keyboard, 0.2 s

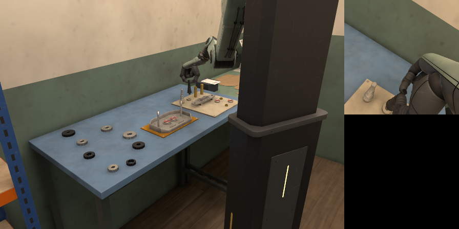R 86 491 1549, -9 99 -10, -77 0 64, 0, tips 22 41 128, 25 67 131, 8 53 78, -13 50 70. Base. Camera 593, -1 40 91, 100 2 0

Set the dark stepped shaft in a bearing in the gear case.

> a4 r26 s11 ring 0 0 -1
